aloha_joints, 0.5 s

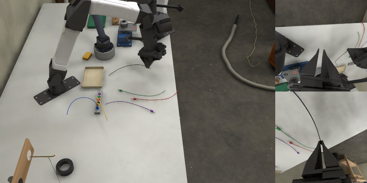R joints 62 26 84 60 102 45, 255 47 864, 26 4 -96, -26 97 -3, 7. L joints 66 -41 133 75 96 -80, 173 198 919, 18 -15 -97, 55 -80 23, 13. Camera 974 -610 1701, -54 45 -72, 66 76 -2
[1.147, -0.709, 2.327, 1.307, 1.677, -1.393, 0.18, 1.073, 0.458, 1.467, 1.048, 1.782, 0.788, 0.09]

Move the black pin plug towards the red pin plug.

[1.147, -0.709, 2.327, 1.307, 1.677, -1.393, 0.18, 1.059, 0.531, 1.560, 0.884, 1.781, 0.813, 0.00]
